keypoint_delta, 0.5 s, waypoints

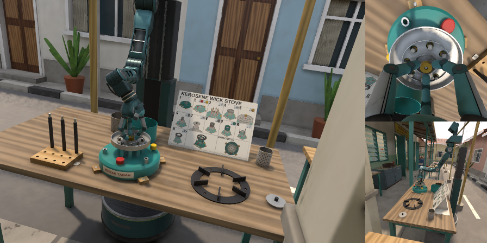R -165 455 941, 0 100 1, -98 0 18, 31, tips 0 -24 152, 20 12 152, -21 12 152. Base. Camera 595, 4 36 93, 99 -12 0

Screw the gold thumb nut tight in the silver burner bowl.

R501505499475499515522499484t500514494i483491492m519490491 B500500500
